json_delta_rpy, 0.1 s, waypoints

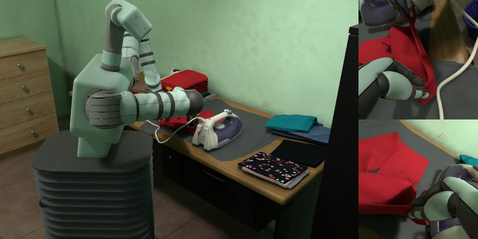R 352 285 53, -16 14 -98, 86 50 -7, 0, tips 12 36 105, 19 44 106, 4 40 104. L 212 394 27, -28 -14 -95, -94 24 24, 0, tips 14 -35 106, 20 -45 106, 4 -35 103. Camera 331 -1213 788, -2 91 -42, 100 2 -1

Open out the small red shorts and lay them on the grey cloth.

{"right": {"position": {"x": -0.1, "y": 0.1, "z": -0.2}, "rotation": {"roll": 0.0, "pitch": 0.0, "yaw": -0.1}, "thumb": {"thumb_x": 7.2, "thumb_y": 43.8, "thumb_z": -31.1}, "index": {"index_x": -5.0, "index_y": -32.3, "index_z": -20.1}, "middle": {"middle_x": 0.6, "middle_y": -12.0, "middle_z": -8.2}}, "left": {"position": {"x": -2.0, "y": -4.5, "z": 3.1}, "rotation": {"roll": 2.8, "pitch": -3.6, "yaw": -1.1}, "thumb": {"thumb_x": 6.7, "thumb_y": -45.9, "thumb_z": -31.2}, "index": {"index_x": -7.6, "index_y": 33.4, "index_z": -21.4}, "middle": {"middle_x": 1.2, "middle_y": 11.8, "middle_z": -7.9}}}
